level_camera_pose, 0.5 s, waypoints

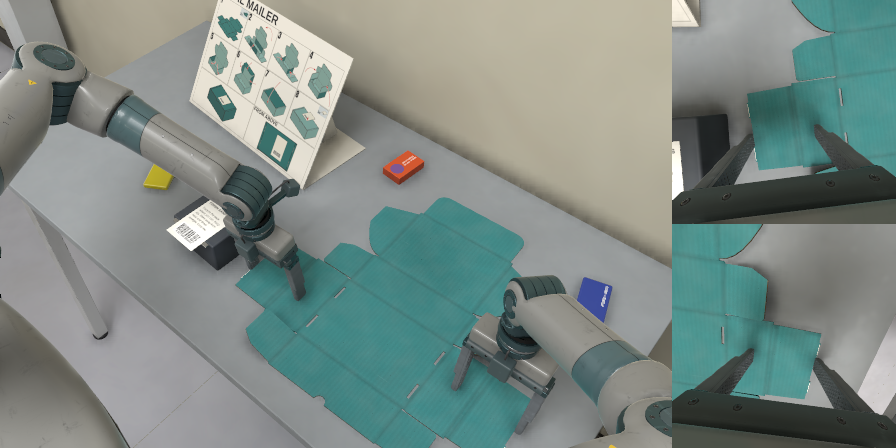R 241 1023 505, -10 99 -9, 78 2 -63, 109. L -126 1023 765, 11 99 10, 78 -2 -63, 109. Base. Camera 1038, -1 75 66, 100 1 0
R560756376490599491578502437109 L468756441511599510578498437109 B500500500

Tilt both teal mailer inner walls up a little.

R560758377496599485578494438095 L468758441505599515578506437095
